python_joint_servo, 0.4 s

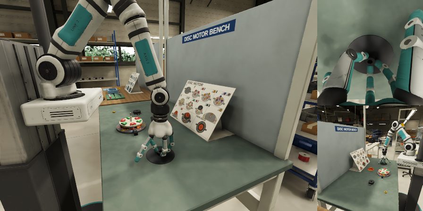R joints 15 34 128 -1 19 31, 437 -102 18, -1 0 -100, 71 -70 0, 22, tips 0 -20 146, 111 -36 131, 11 15 146, -11 15 146, -110 -36 131. Torso joints 762. Base. Camera 334 -635 389, 17 94 -28, 98 -18 -1
arm.servo_j([0.262, 0.589, 2.236, -0.017, 0.325, 0.533])
arm.gripper.move(0.022)
arm.move_thumb(0.000, -0.020, 0.146)
arm.move_index(0.111, -0.036, 0.131)
arm.move_middle(0.011, 0.015, 0.146)
arm.move_ring(-0.011, 0.015, 0.146)
arm.move_little(-0.110, -0.036, 0.131)
torso.move(0.762)
base.move(0.000, 0.000, 0.000)

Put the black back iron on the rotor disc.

arm.servo_j([0.260, 0.580, 2.239, -0.018, 0.329, 0.535])
arm.gripper.move(0.006)
arm.move_thumb(0.000, -0.003, 0.136)
arm.move_index(0.101, -0.033, 0.139)
arm.move_middle(0.001, 0.002, 0.137)
arm.move_ring(-0.002, 0.002, 0.137)
arm.move_little(-0.101, -0.033, 0.139)
